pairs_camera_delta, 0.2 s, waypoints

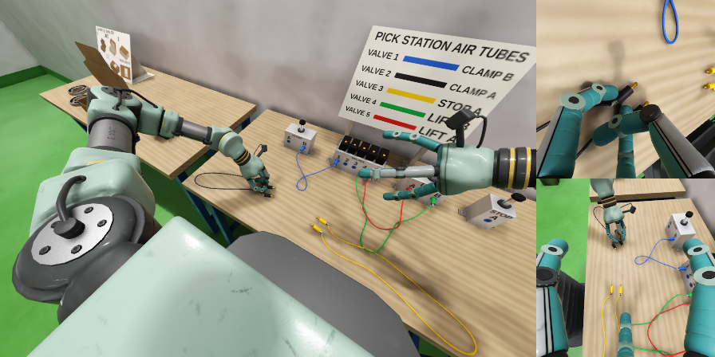R 247 -22 385, -63 -4 78, 77 -15 62, 142, tips 0 -82 147, 71 41 147, -71 41 147. L -3 22 721, 54 59 60, 82 -21 -53, 29, tips 0 -28 103, 17 -10 146, -17 -9 146. Base. Head 33 52. Camera 608, 0 -61 -79

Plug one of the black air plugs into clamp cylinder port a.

L: position x=+6 y=+8 z=+7 rotation rx=+0.0 ry=+0.0 rz=-0.1 grip=-1 index index_x=+0 index_y=+0 index_z=+0 middle middle_x=+0 middle_y=+0 middle_z=+0 | base forward=+0 left=+0 turn_left=+0.0
